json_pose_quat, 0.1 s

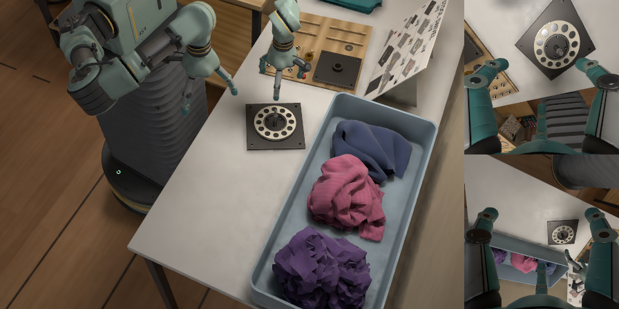R 443 -182 1116, 0 0 -100, 0 100 0, 142, tips 0 -82 147, 71 41 147, -71 41 147. L 531 88 953, 0 0 -100, 37 -93 0, 117, tips 0 67 147, 57 -33 147, -57 -33 147. Base. Camera 1000 -848 2110, -32 45 -83, 83 55 -2
{"right": {"position": [0.443, -0.182, 1.116], "rotation": [0.001, 0.000, -1.000, -0.001], "gripper": 0.142, "thumb": [0.000, -0.082, 0.147], "index": [0.071, 0.041, 0.147], "middle": [-0.071, 0.041, 0.147]}, "left": {"position": [0.531, 0.088, 0.953], "rotation": [0.001, 0.982, 0.189, 0.000], "gripper": 0.117, "thumb": [0.000, 0.067, 0.147], "index": [0.057, -0.033, 0.147], "middle": [-0.057, -0.033, 0.147]}, "base": [0.000, 0.000, 0.000]}

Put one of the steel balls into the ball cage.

{"right": {"position": [0.444, -0.183, 1.116], "rotation": [0.001, 0.000, -1.000, 0.000]}, "left": {"position": [0.525, 0.107, 0.982], "rotation": [0.001, 0.983, 0.182, -0.001], "gripper": 0.100, "thumb": [0.000, 0.061, 0.147], "index": [0.047, -0.027, 0.147], "middle": [-0.047, -0.027, 0.147]}, "base": [0.000, 0.000, -0.001]}
